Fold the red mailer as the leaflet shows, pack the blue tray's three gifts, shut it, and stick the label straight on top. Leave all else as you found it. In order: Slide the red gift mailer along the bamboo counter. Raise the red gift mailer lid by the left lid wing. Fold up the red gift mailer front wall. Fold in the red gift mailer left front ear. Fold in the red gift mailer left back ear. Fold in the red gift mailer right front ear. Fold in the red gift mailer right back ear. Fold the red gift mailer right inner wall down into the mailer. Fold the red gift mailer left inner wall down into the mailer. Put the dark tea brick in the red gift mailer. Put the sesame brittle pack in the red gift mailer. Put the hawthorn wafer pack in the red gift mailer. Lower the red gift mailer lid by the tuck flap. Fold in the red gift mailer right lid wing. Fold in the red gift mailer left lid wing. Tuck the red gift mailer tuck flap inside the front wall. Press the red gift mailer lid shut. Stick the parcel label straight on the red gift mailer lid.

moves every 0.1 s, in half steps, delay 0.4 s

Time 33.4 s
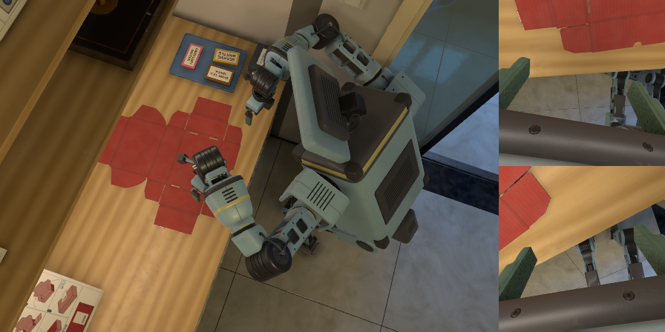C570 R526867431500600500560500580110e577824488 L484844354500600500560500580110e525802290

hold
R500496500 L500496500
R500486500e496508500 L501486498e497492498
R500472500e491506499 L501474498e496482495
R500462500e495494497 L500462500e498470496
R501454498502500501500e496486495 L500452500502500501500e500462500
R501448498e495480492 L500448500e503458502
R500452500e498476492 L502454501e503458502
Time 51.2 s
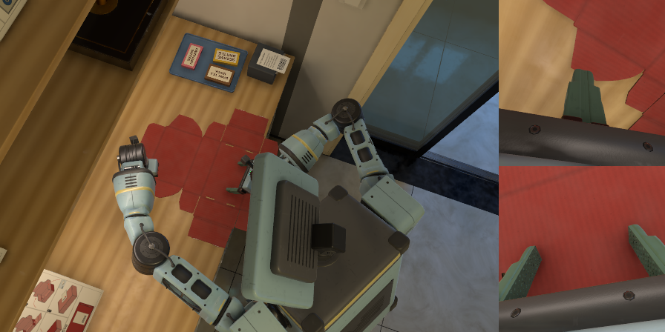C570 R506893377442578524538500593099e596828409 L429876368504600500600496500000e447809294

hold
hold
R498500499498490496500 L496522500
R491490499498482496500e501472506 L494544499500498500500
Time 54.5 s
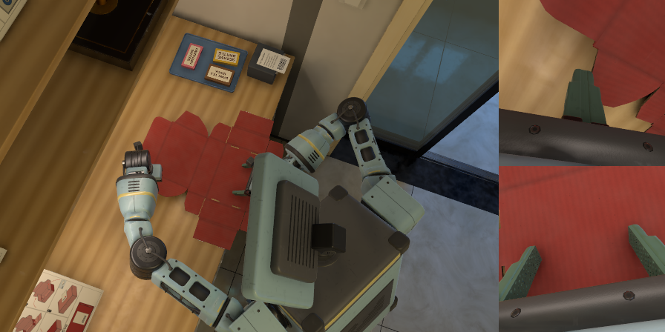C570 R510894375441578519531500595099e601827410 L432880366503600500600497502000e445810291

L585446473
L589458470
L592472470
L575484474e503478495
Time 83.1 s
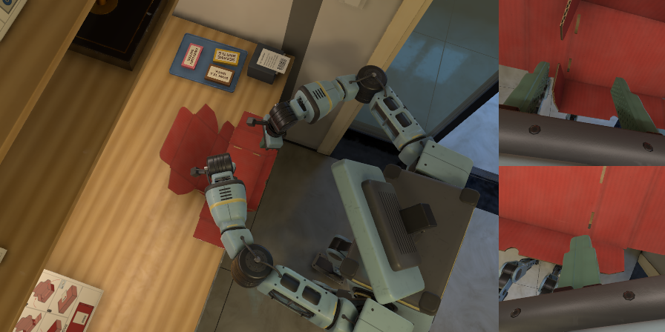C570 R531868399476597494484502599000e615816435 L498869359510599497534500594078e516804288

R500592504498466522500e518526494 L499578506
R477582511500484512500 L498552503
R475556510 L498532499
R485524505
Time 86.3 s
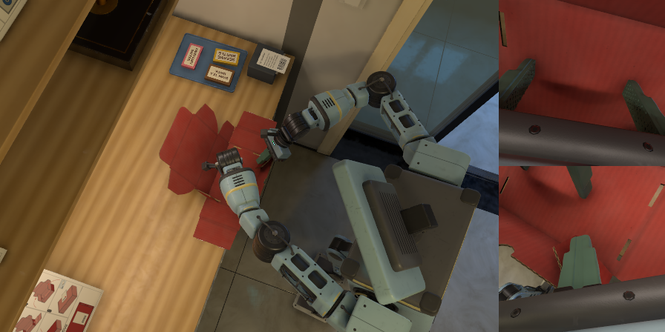C570 R527885389448580469464512592000e626829436 L504896372509599496534500594099e529823306

R490490595503524492500e505488503
R456490593497540486500e465488495
R432494587493548484500e436490486
R412504573495548485500e411496473
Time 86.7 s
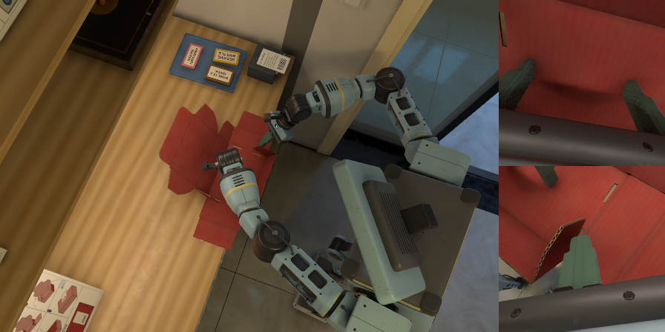C570 R530882408449580470454503589000e632826438 L504896372509599496534500594099e530823306

R402512559496544488500e395502461
R410516546496536491500e399504454
R424518535496528491500e410504449
R429514531497526493500
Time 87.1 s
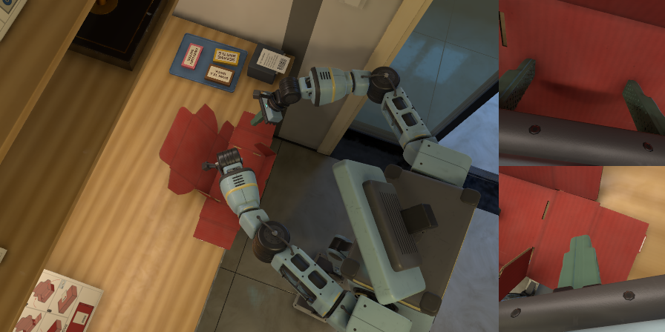C570 R519880427450585484483509598000e626824437 L504896372509600496534500594099e529823305

R442520518499520494500
R456524503
R464528497501504498500
R467528496501506498500
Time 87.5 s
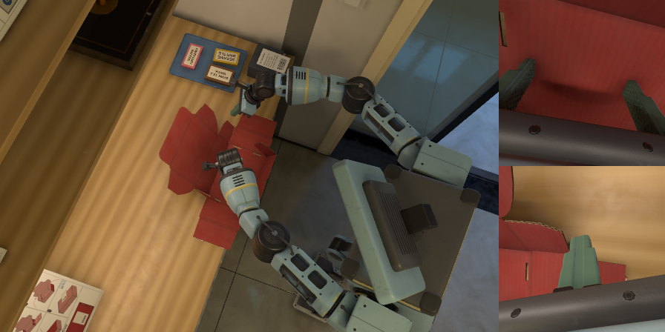C570 R501883436453588492509513599000e604825427 L504896372509600496534500594099e529823305

R467528489
R470528469
R474524458
R485516474
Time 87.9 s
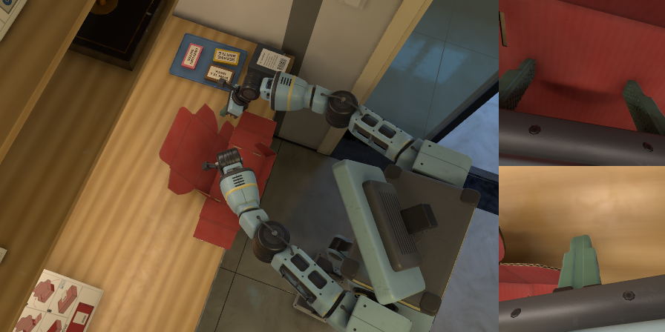C570 R492888437455589495517514598000e590827415 L504896372509600496534500594099e529823305

R495506492
hold
hold
R517494496493500496500
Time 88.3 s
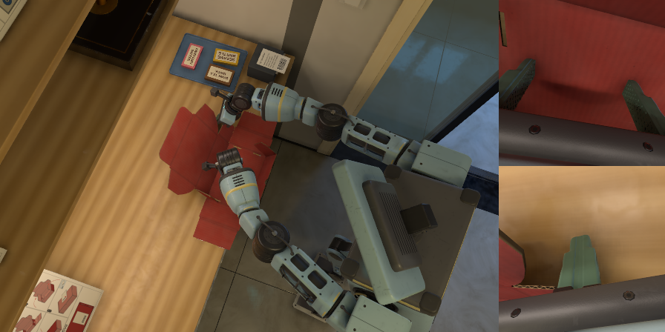C570 R486893430455589496518513597000e581829404 L504896372509600496534500594099e529823305

R538486488489498491500
R552478488487496490500
R557474481485496491500e555482563
R552470473483496494500
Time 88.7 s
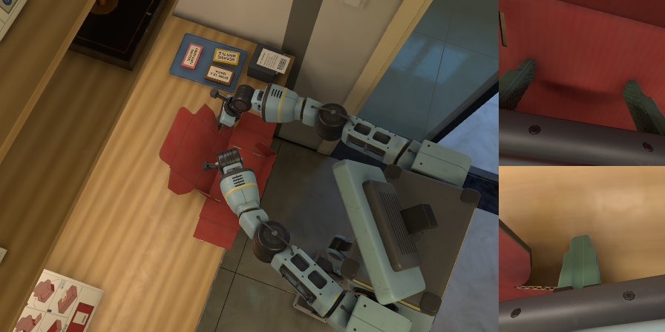C570 R487893429455589496518514597000e582829405 L504896372509600497534500594099e529823305

R548472461480498497500
R539476449476500501500
R525484438471502501500
R507492432469508500500
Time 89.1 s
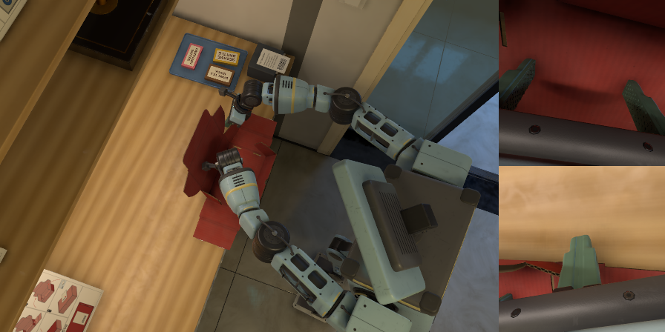C570 R498887426462591486517522596000e593827418 L504896372509600496534500594099e529823305

R488500432468514499500
R473510441472516499500e483516485
R464518452479512499500
R461522464487508499500
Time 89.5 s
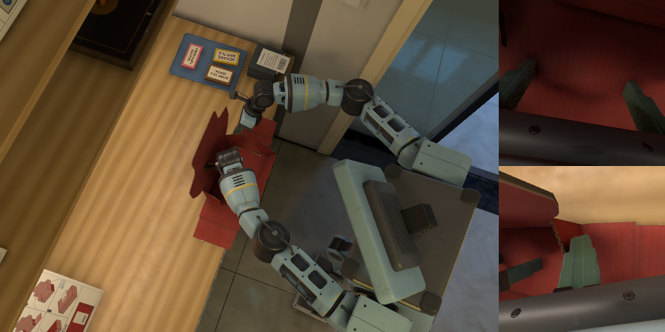C570 R506882413461587470518540590000e604827427 L504896372509600496534500594099e529823305

R464528475493504500500
R483516497499498502500
R522488525507496500500
R546472555517492499500
